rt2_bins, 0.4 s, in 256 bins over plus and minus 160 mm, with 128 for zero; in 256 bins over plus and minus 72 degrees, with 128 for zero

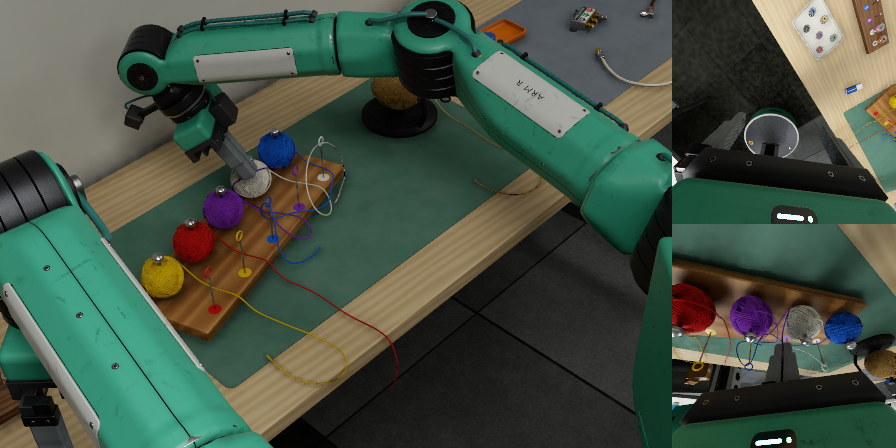R 582 -606 894, -51 3 -86, -6 -100 0, 1. L 650 -17 1111, 0 0 -100, 0 -100 0, 110. Camera 395 514 1763, 4 -75 -66, -100 -1 -5

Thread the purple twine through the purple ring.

0 128 128 129 128 129 128 248 128 128 128 128 128 128 0
